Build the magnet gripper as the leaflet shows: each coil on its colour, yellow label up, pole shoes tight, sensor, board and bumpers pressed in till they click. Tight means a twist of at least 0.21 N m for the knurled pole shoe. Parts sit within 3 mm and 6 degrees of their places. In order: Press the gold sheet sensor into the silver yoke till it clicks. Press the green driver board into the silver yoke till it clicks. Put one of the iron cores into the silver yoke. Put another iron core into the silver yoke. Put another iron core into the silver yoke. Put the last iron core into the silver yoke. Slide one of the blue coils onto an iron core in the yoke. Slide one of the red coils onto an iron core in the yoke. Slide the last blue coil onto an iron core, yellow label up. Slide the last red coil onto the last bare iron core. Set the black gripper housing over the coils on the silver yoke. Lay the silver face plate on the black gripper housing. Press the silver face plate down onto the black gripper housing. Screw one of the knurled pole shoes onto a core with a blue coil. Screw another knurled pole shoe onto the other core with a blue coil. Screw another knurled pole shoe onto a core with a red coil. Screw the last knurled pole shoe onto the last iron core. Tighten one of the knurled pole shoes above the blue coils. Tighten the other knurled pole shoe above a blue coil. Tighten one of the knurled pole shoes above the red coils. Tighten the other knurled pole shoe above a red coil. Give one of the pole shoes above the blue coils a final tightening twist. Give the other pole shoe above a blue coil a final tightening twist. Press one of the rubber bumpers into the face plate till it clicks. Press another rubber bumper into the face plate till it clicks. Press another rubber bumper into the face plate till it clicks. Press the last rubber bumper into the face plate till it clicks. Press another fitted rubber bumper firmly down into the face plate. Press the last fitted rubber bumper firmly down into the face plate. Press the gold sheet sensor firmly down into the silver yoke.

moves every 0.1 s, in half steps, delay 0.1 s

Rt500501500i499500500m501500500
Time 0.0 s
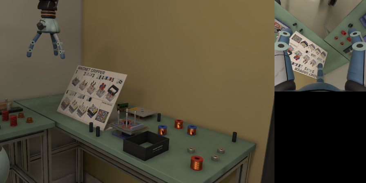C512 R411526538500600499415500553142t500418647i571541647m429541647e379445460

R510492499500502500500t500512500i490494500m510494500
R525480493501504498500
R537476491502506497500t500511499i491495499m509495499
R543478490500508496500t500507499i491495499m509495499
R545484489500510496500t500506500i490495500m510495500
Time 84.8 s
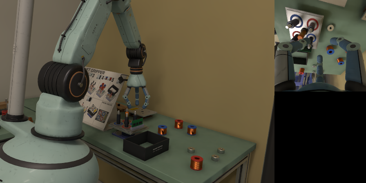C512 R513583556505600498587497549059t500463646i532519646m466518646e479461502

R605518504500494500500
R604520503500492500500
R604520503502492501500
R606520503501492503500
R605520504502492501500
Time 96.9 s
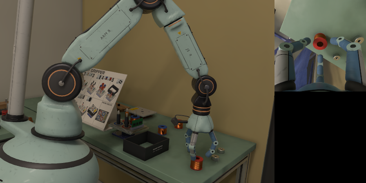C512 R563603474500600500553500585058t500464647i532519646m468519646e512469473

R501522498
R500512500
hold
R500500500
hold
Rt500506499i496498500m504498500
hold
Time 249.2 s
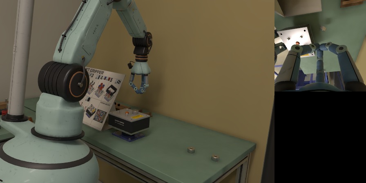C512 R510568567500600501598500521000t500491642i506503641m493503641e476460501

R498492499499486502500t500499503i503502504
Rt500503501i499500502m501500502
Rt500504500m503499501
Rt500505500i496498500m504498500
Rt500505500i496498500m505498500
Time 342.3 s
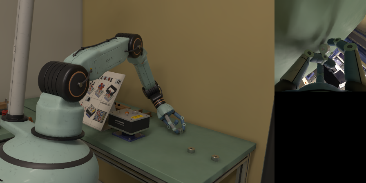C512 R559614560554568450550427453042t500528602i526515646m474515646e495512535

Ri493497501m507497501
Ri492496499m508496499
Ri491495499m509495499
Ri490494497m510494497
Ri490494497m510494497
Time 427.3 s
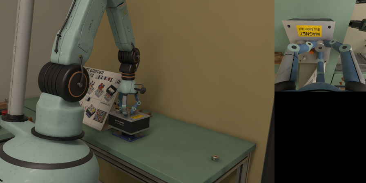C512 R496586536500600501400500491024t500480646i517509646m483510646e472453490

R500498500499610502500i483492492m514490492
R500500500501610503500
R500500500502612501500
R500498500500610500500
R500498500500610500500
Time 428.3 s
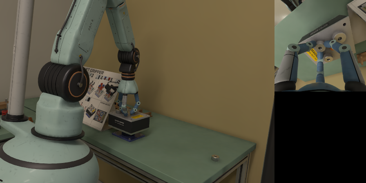C512 R496586536500600500542500591023t500480646i517510647m483510646e472453491

R501500498500610500500
R500500500502610501500
R500500500502610501500
R498498499502610501500
R498500499500610500500
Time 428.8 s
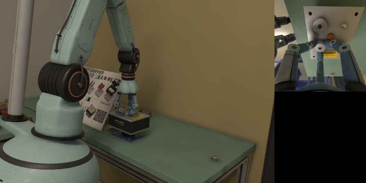C512 R497586536500600500600500509023t500480646i517510647m483510646e472453490

R500500500499610502500
R500498500501610503500
R498500499502610501500
R498500499500610500500
R500500500500610500500
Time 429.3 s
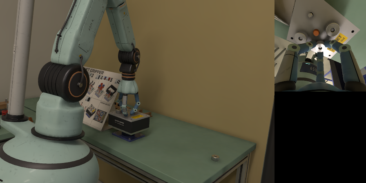C512 R497586536500600500558500418023t500480646i517510647m483510646e472453491

R500500500500610500500
R498498499502610501500
R498500499502604501500
R500500500500564500500
R500498500500524500500
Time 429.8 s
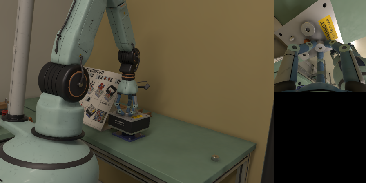C512 R497586536500600500472500404023t500480646i517510647m483510646e472453490

R500500500500504500500t500510496i486494493m512491493
Rt500508496i488495494m509492494
Rt500506497i491496496m507494496
Rt500502499i497499499m503498499
R499498502500498500500t500499500i501500500m500501500
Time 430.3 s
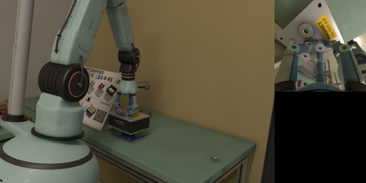C512 R497586536500600500470500405024t500479646i517510647m482510646e472453490

R499498502500496500500t500497500i503501500m498502500
R500500500500486500500t500496500i503502500m497502500
R500498500500448500500
R500496500498408499500t500499500i503501500
R500496500498390499500i502501500
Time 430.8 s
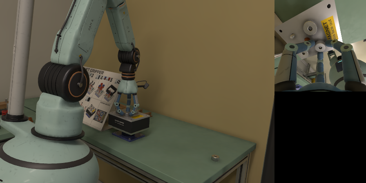C512 R497585536500600500508500400032t500475646i520512647m479512646e472453490

R500498500500384500500t500499500m499500500
R500500500500386500500t500499500
R500500500500386500500
R500500500498386499500
R500500500499386497500
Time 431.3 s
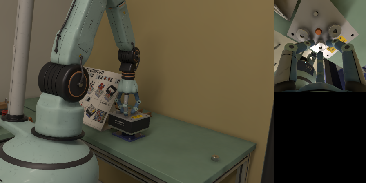C512 R497585536500600499592500461034t500474646i522513647m478512646e472453490

R500500500501386498500
R500500500500388500500
R500500500498388499500
R500500500498386499500
R500500500500386500500
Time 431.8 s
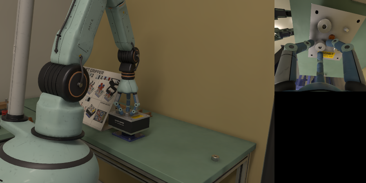C512 R496585536500600500578500563034t500474646i522513647m478512646e472453490

R500500500500386500500
R500500500498388499500
R500500500498386499500
R500500500498384499500
R500500500501386498500
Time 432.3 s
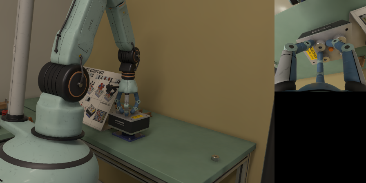C512 R497585536500600500481500598034t500474646i522513647m478512646e472453490

R500500500501386498500
R500500500498386499500
R500502500498386499500
R500506500498386499500
R500504500500386500500
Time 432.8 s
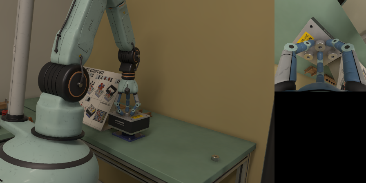C512 R497586536500600500404500529034t500474646i522513647m478512646e472453490

R500500500500394500500
R500500500501434498500
R500500500501478498500
hold
hold
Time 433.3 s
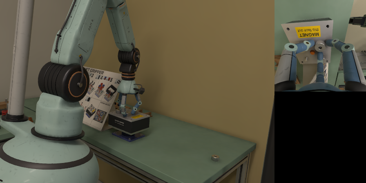C512 R497586536500600500402500478034t500474646i522513647m478512646e472453490

Rt500504500i495497499m504498500
R500500500500502500500
Rt500504500
R500500500500504500500t500504500i496497500m504498500
R500500500500506500500t500505500i501500500m500501500
R500500500500516500500t500503499i496497498m504498498
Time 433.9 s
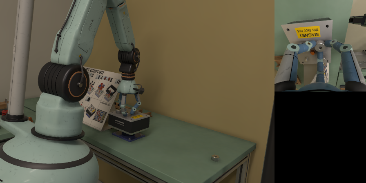C512 R497586536500600500402500481026t500479647i518510647m482511647e472453490

R500500500499554502500t500508496i488493494m511493494
R500502500499592502500t500513493i481490490m518488490
R500500500500610500500t500514493i480490489m518488490
R500500500502612501500
R500500500502612501500i481491490
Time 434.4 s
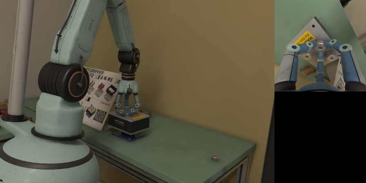C512 R497586536500600500419500558023t500480646i517509646m483510646e472453491

R500500500500616500500
R500500500500614500500
R500500500502614501500
R500500500502616501500
R500500500501614503500
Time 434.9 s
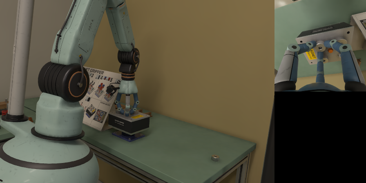C512 R497586536501600500503500600023t500480646i517510646m483510646e472453491

R500500500501614503500
R500498500502608501500
R500498500500586500500
R500500500500562500500
R500500500502550501500t500511495i484493492m514491493
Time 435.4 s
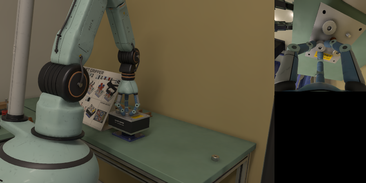C512 R497586536500600500585500552023t500480646i517509646m483510646e472453491

R500498500502546501500t500508496i486495493m511492494
R500498500500548500500
R500500500500548500500
R500500500500548500500t500509496
R500498500500546500500t500511495i484495492m513490493
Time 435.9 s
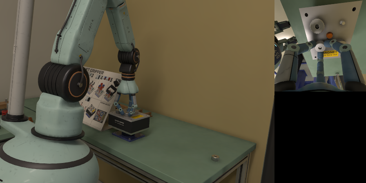C512 R497586536500600500600500510024t500480646i518509646m484511646e472453491

R500498500500546500500t500512495i481495491m513489492
R500500500502546501500t500514494i479495490m515486491
R500500500502536501500m514485491
R500498500500522500500i479496490m513484491
R500500500500496500500i478497490
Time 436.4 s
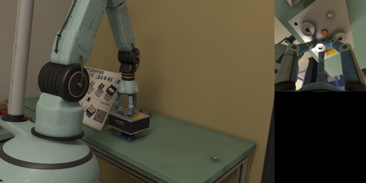C512 R497586536500600500597500475023t500480646i518507646m485513646e472453491

hold
Ri478498490m512482491
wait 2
Rt500510496i485495493m512490493
Rt500503499i494499498m503495498
R500498500t500499500i501500500m499500500
Rt500497500i502502500m497501500
R500500500t500495500i504503500m496502500
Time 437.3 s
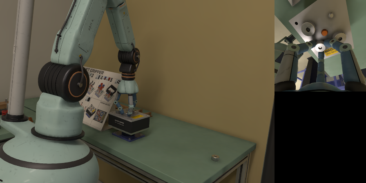C512 R497586536500600500598500480027t500478646i520509646m483513646e472453490

Rt500492500i507506500m491503500
Ri506505500m492502500
Rt500496500i504504500
Rm498500500
Ri502503501
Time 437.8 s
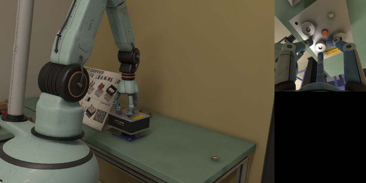C512 R496586536500600500598500480041t500471646i524513646m475515646e472453490

R503494499i502503501
R508476498i503504501
R519462490
R547472474i500500501
R577492461i499499500
R593508454
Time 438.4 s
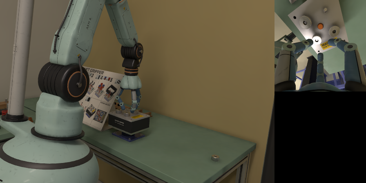C512 R504580532500600501598500480044t500471646i526516647m475515646e473452485

R597514451
R598518449
R598520449
R598518449
R597518451498502496500
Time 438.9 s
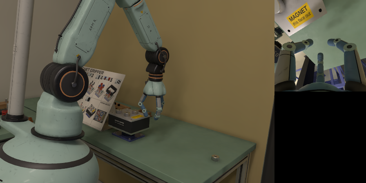C512 R530584519499600501598501480043t500471646i526515647m475515646e485456486

R597518451
R594518452
R595518450
R597520451
R594520452
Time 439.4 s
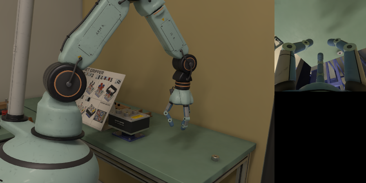C512 R556589506499600500598501479043t500471646i526515647m475515646e502465484

R594520452
R591522453
R585524456498502499500
R568528465
R549530475
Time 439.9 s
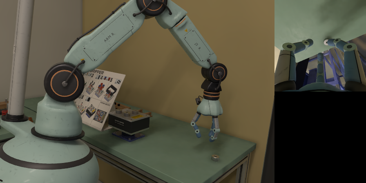C512 R580595493499600500598501478043t500471646i526515647m475515646e517477480

R526518487
hold
hold
hold
R501518503501498498500
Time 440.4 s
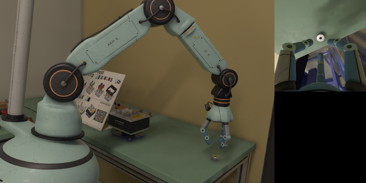C512 R585598491500600500598500478043t500471646i526515647m475515646e520480480

R501536503
R501552503
R501558503
R500550500
R500536500
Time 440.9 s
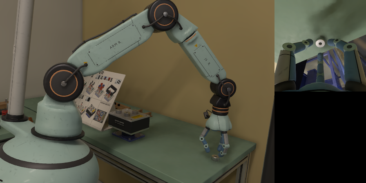C512 R585610492500600500598500479043t500471646i526515647m475515646e525487481

R500518500
hold
hold
Rt500504500i496497500m503497500
hold
Rt500504500i496497500
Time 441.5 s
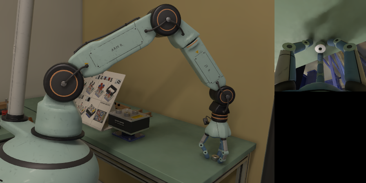C512 R585613491500600500598500479042t500471646i525515647m475515646e525488481

Rt500504500i496498500m503498500
Rt500504500i496498500m503498500
Rt500504500i496498500m503498500
Rt500504500i496497500m504498500
Rt500504500i496497500
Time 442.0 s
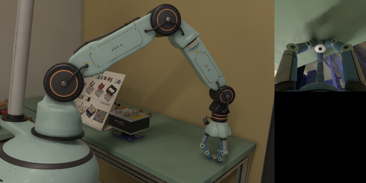C512 R585613491500600500598500479027t500479646i518511647m480511646e525488481

Rt500502501i500500499m500501501
Rt500504499i494497497m505497498
Rt500508496i487493493m512493494
Rt500512494i483490491m517490491
R500496500
R500478500500498500500
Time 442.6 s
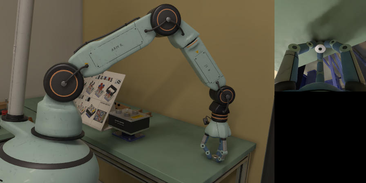C512 R585613491500600500598500479024t500481646i517510646m481510646e525488481

R500456500500492500500m515492492
R498436499500474500500
R497418501500456500500
R493410505498442499500
R487414511498436499500
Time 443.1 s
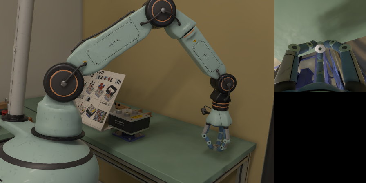C512 R585597492501600501600499504023t500481646i517509646m482510646e517477479

R476424518499434502500
R466438524499432502500
R457454531499432502500
R450466536497432501500
R449478538497432501500
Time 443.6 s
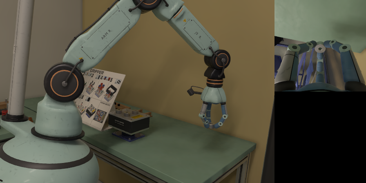C512 R576580498501600500578499563023t500481646i517509646m482510646e506467481

R449486538500432500500
R449494538500432500500
R449498538499432502500
R450500536499434502500
R451500534499434502500
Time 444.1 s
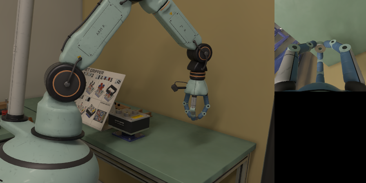C512 R563577507501600500530500595023t500481646i517509646m482510646e498462483

R450498536500432500500
R450500536500432500500t500512494i485492492
R453500535499434502500
R453500535499434502500
R452500537500432500500
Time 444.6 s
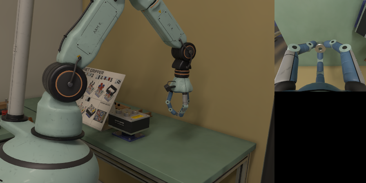C512 R548577518500600500461500592023t500481646i517510646m482510646e490458486

R451500534500432500500
R451498534500432500500
R450498536500432500500
R449500538499434502500
R447500537499434502500
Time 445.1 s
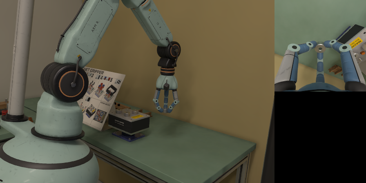C512 R535577527501600500413501550023t500481646i517510646m482510646e483456488

R446500538500432500500
R445500540502434501500
R442500541501434503500
R441498543500432500500
R438500545500432500500
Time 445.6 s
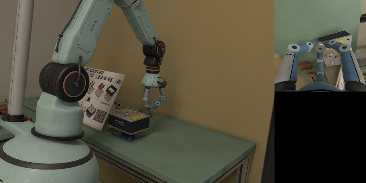C512 R520577538500600499401500487023t500481646i517510646m482510646e478455491

R431502548500434500500
R428504551499436502500
R427506553499440502500
R435514546502452501500
R452520532502470501500
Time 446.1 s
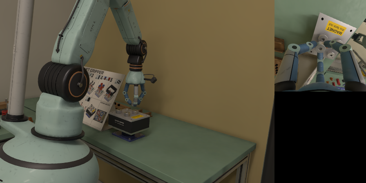C512 R501579552500600499426499433023t500481646i517510646m482510646e473456496

R476514518502486501500
hold
R500500500
hold
hold
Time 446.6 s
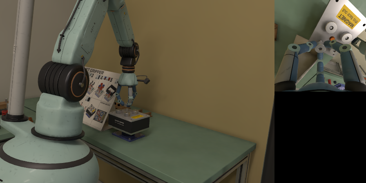C512 R496581555500600500433500426023t500481646i517510646m482510646e472457498

R501502498
R503506499
R502508501
R500510500
R500510500
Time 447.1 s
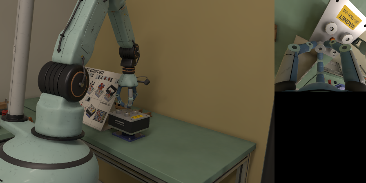C512 R496583555500600500433500426023t500481646i517510646m482510646e473458499

R500510500
R500510500
R500510500
R500510500
R500508500
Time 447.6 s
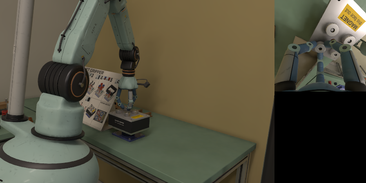C512 R496586555500600500433500426023t500481646i516510646m482510646e474459501

Ri486492493m514491492
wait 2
R499504497499544502500
R499506497499588502500
R500506500499606502500
R500504500499608502500
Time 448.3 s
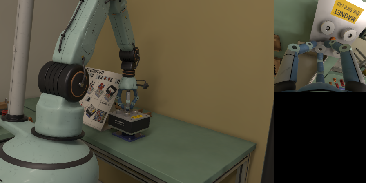C512 R496586555500600500413500451023t500481646i516509646m482510645e474459501

R500504500500608500500
R500504500502606501500
R500504500502608501500
R500504500499606502500
R500504500499608502500
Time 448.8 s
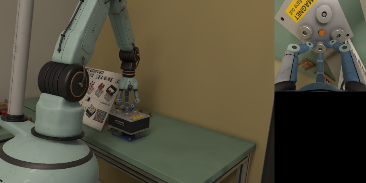C512 R496586555500600500417500556023t500481645i517510646m482510645e474459501

R502504501502608501500
R502504501502606501500
R502504501501608503500i485493493m513490493
R502504501499608502500
R503504499500608500500
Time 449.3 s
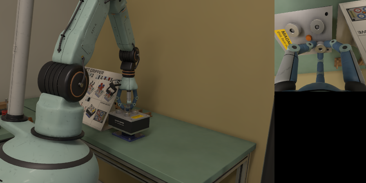C512 R496586555499600501503499600023t500481645i517509646m483510645e474459501

R503504499500608500500
R503504499502606501500
R503504499502608501500
R503504499500602500500
R503504499500562500500i484494493
